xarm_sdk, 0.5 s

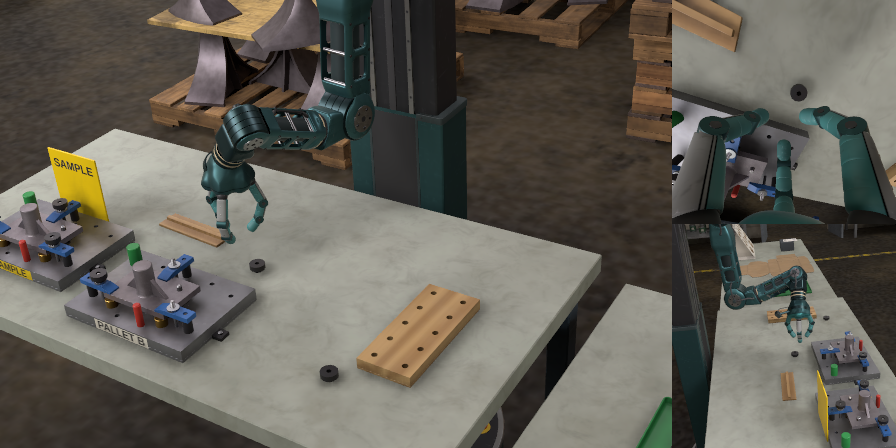R 335 -108 106, 0 -1 -100, 16 99 -1, 43, tips 0 -29 153, 26 15 152, -26 15 153. Base. Camera 1514 1020 1080, -68 -51 -52, -56 82 -8
arm.set_servo_cartesian([335.2, -107.8, 105.8, -179.6, 0.1, 170.8])
arm.set_gripper_position(246)
arm.move_thumb(0.0, -29.3, 152.7)
arm.move_index(25.7, 14.9, 152.0)
arm.move_middle(-25.9, 15.0, 152.6)
base.move(0.0, 0.0, 0.0)

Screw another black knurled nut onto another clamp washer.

arm.set_servo_cartesian([309.8, -89.4, 67.6, -180.1, -0.2, 173.8])
arm.set_gripper_position(247)
arm.move_index(25.9, 15.0, 152.1)
arm.move_middle(-26.5, 15.0, 152.5)
